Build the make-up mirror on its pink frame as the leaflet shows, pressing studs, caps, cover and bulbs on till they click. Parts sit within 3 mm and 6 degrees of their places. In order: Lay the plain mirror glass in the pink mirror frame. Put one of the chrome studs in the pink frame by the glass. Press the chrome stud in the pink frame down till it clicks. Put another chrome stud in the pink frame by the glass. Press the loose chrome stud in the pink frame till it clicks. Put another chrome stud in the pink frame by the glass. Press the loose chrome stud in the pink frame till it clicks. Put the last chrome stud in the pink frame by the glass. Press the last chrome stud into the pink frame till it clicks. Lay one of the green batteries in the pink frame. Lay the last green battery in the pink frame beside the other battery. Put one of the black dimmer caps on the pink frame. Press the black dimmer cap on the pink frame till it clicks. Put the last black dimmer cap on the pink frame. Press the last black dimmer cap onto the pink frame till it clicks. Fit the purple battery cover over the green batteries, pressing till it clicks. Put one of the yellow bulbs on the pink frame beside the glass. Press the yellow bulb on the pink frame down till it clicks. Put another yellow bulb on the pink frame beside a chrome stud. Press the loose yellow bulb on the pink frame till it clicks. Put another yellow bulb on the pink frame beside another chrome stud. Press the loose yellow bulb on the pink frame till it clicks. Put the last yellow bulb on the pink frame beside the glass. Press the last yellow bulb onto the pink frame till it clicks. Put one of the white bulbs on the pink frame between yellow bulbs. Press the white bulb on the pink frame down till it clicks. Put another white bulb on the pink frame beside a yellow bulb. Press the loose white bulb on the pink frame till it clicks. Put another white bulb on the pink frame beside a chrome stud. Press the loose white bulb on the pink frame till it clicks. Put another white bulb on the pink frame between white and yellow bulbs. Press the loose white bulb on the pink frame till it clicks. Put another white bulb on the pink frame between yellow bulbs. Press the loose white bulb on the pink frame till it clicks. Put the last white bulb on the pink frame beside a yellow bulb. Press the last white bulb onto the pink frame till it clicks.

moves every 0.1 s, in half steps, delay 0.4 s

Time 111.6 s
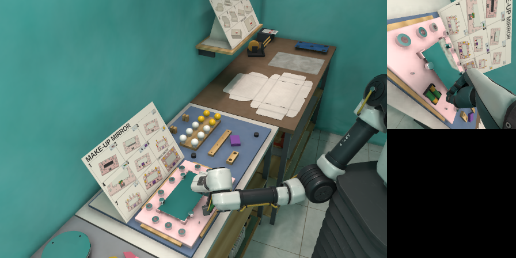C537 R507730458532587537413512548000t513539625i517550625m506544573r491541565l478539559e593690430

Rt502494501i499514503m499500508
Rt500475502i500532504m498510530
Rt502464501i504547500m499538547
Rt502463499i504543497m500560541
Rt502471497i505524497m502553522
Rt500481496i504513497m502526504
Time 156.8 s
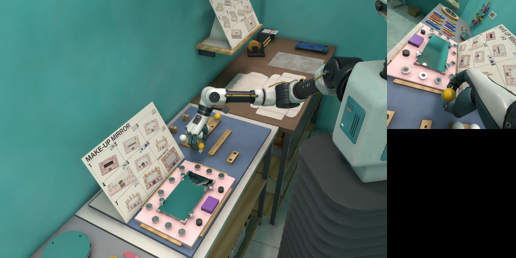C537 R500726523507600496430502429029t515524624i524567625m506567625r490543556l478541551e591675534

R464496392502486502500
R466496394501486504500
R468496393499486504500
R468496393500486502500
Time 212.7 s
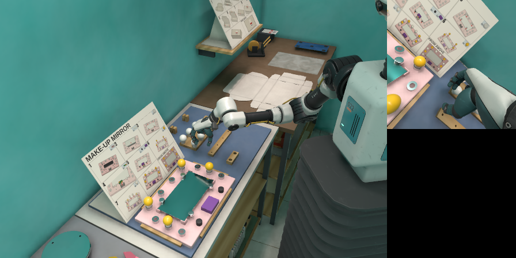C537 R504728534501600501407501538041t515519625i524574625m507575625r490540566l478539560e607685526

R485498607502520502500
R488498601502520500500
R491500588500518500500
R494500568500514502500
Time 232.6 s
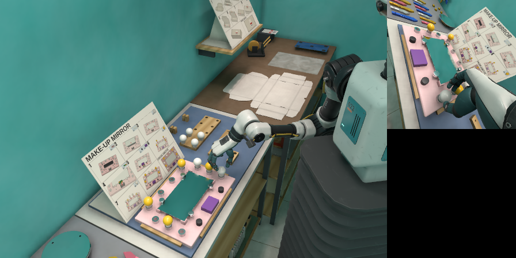C537 R523729495501600500402501483027t515525624i524567626m507567626r490540564l479539558e624694511

Rt500499501i500501501m500500501r500500501l500500501
R498502498t503523490i498488495m499488494r500500498l500501498
R500508498t501506498i499496499m500496499r500500499l500500499
R500516498t499492503i501504502m500504502r500500501l501500500
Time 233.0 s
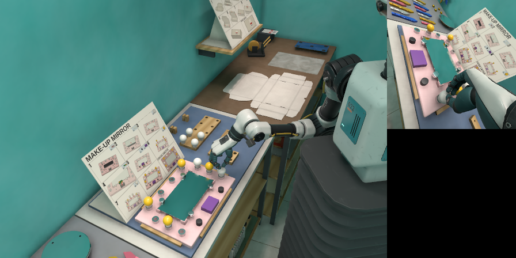C537 R523729495501600499402501483000t516542621i523556623m506556623r490541565l479539558e624694511

R502524498t499486505i501505502r500500501
R504532501t498485505m500508503r500500501l500500501
R506538501t499484505m500505502
R506546503t499482505m500501500
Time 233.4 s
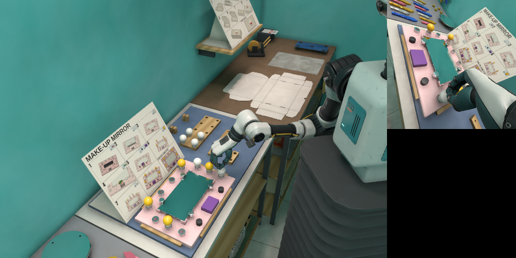C537 R523729495501600499402501483000t516546620i523554623m506552622r490541565l478539558e624694511

R506546503t499480506
Rt500478506
Rt500477506m500499500
Rt500475506
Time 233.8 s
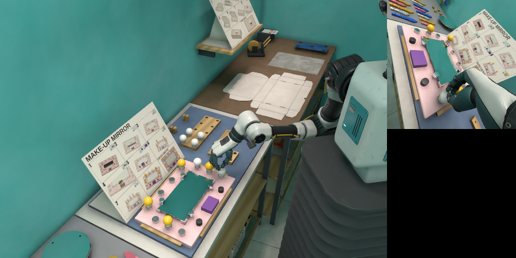C537 R523729494499600500402499482001t515544621i524559625m506560626r490540566l479539559e624694510

Rt501474506
R509544506t501473506
R507536505t501477504
R504504501t500491499i500510500m500505499
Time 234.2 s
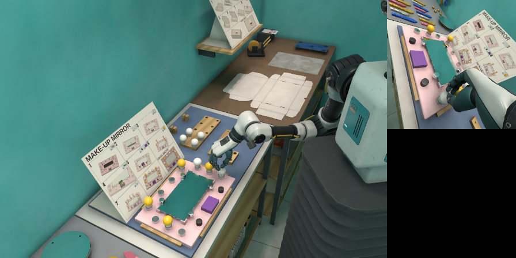C537 R522729494499600500402499482003t514542622i524559625m506560625r490540566l478539560e623694510

R508486499t500505497i500511499m500509499
R506472501t500481498i499496499m500496499
R498456502t500492500i499503500m500504499r500500498l501500498
R484454523502504500500t500503498i500506500m500507500r500499500l501500500
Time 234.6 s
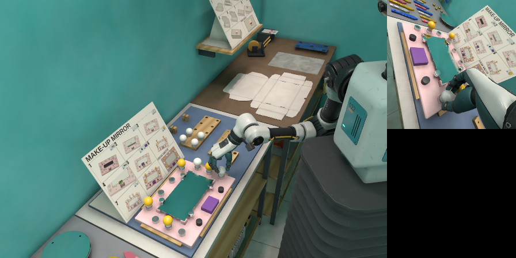C537 R522733495501600499402500482030t515517628i524561626m506562626r490540566l478539560e624694509

R466464557502510500500t499511498i500510500r500500501
R453480583502512498500t499509498r500500501l500500501
R446492596502514498500t500504499
R446500598502514500500
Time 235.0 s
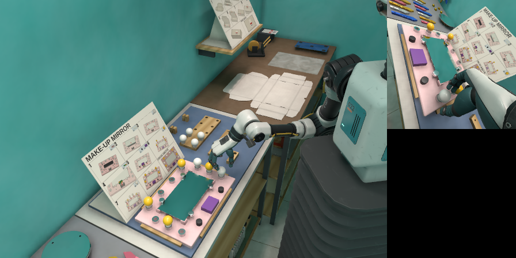C537 R523728496501600499402501483045t515505627i524564625m506565625r490540566l478539559e624693512

R448504596502514500500
R450504597502512500500
R452506597500512502500
R454508599500512502500
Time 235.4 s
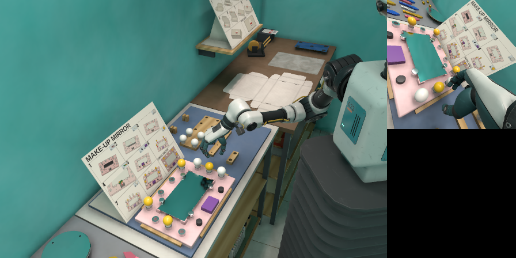C537 R515724511502600501400502490043t515517625i524574625m506575625r490540566l479539560e616682530

R456508600502514502500
R457508602502514502500
R459508602502514502500
R463506595500512502500
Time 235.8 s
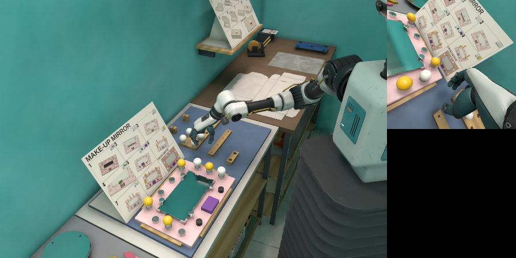C537 R504725532502600501400502500041t515519625i524574625m506575625r490540566l479539560e608674538

R467504583500512502500
R476504565502510502500
R484504544502508502500
R492500525
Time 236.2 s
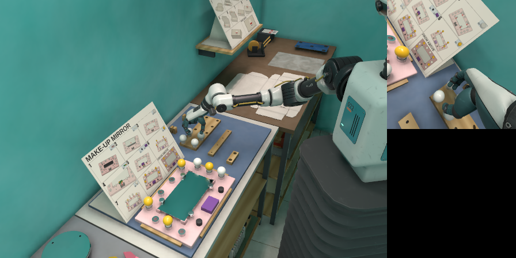C537 R495728554501600500400501509041t515519625i524574625m506575625r490540566l479539560e598672538

R498496510502502500500
R502496500
hold
hold
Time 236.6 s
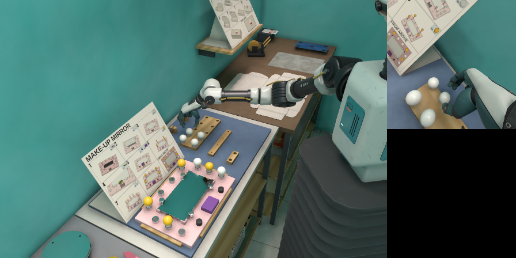C537 R489729569500600500401500517041t515519625i524574625m506575625r490540566l479539560e588671535

R501512496
R503530496500498500500
R503538496
R503536496
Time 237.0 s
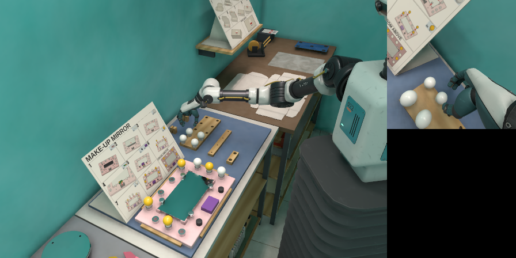C537 R489729570500600500402500517041t515519625i524574625m506575625r490540566l479539560e586671535

R503528496
R500516498
R502506498
Rt500505500i500495500m500495500
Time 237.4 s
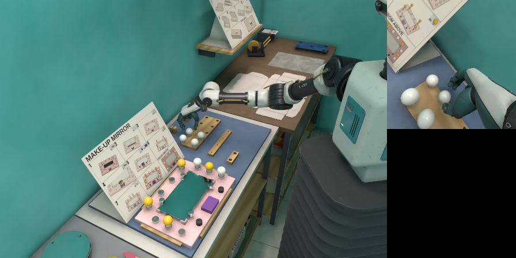C537 R489735570500600500401500517041t515519625i524574625m506575625r490540566l479539560e585673532

R503498496500502500500
Rt500505500i500495500m500495500
Rt500505500i500495500m500495500
Rt499500500i500495500m500495500
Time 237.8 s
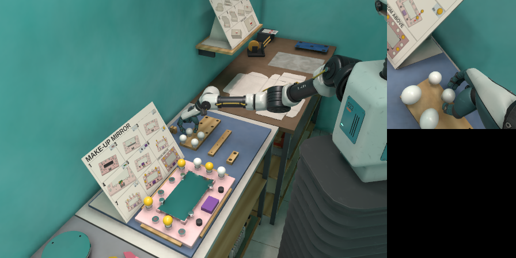C537 R489740570500600500401500517041t515519625i524574625m506575625r490540566l479539560e582674530

Rt500503499i500499499m500499499
Rt501509498i499498499m500498499r500500498l500500498
Rt502516496i499496499m500496498r500500497l501500497
Rt501515496i499494499m500494498
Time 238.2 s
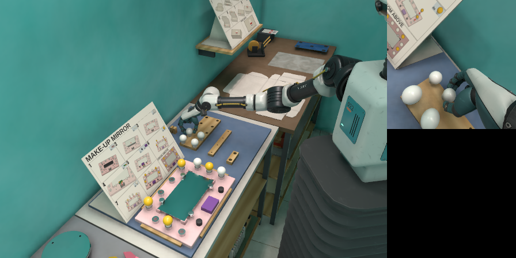C537 R489740570500600500402500517032t515523625i524570625m506570625r490540566l479539560e582674530

Rt501514497i499492499m500493498r500500497l501501497
R503494496i499492498r500500497
Rm500492498l500500498
Rr500500497l500500498
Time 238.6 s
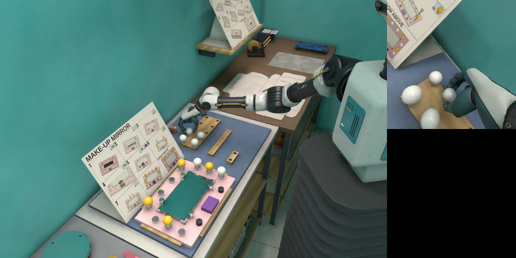C537 R489740570500600500402500517030t515524624i524569625m506569625r490540565l479539558e582674530

hold
Rm500494498r500501497l500501498
hold
R502484498
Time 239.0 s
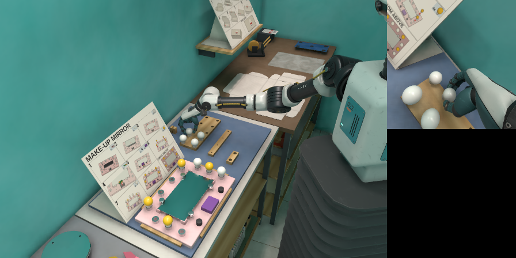C537 R489740570500600500402500517029t515525624i524568625m506569625r490540561l479540555e583674530

R503464496r499501498l500501498
R506446479500496498500
R509434449501488494500
R508434422499480492500r500502499
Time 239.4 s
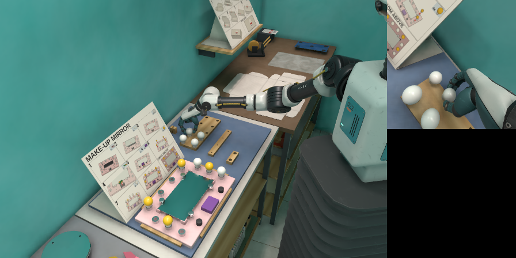C537 R489740570500600500402500517029t515525624i524568625m507569625r490541558l479540553e583674530

R500440409499478492500
R495448400497478493500
R492454397497480495500
R484464396496480497500
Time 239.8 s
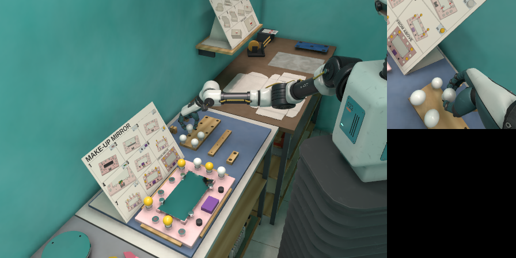C537 R490729563502600501401502512029t515525624i524568625m507569625r490541556l478541551e588673534

R470476397498478502500
R457486399498480502500
R448496401497482504500
R448504401497482504500
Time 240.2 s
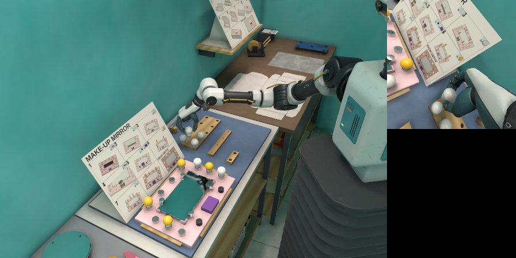C537 R489719543506600500400506497029t515525624i524568625m507569625r490543556l478541551e590674534

R452510402499482506500
R461516402501484506500
R473528402501486506500
R486536408501488504500
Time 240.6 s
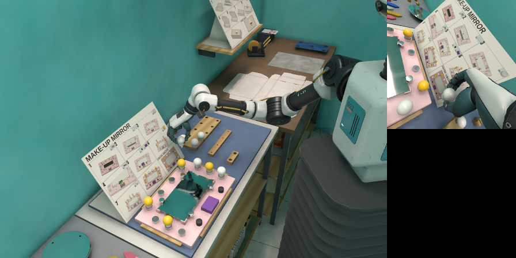C537 R479717523505600499402504483029t515525624i524568625m507569625r490543556l478541551e580681520

R496538420500490502500
R501530439500492502500
R503524460502494502500
R504516478502496502500
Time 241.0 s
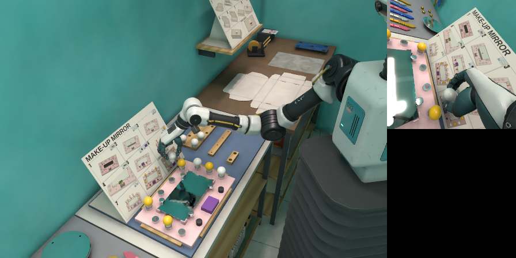C537 R472723502501600500404501472029t515525624i524568625m507569625r490543556l478541551e572685503

R504508491
R503502496
hold
hold
